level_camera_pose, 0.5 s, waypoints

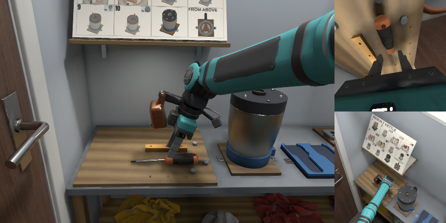R 23 388 606, -34 94 -1, 3 0 -100, 42. Base. Camera 451, 1 41 91, 100 -3 0
R506597401466594499503500400042 B500500500

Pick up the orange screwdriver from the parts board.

R506597401466594498505500400042
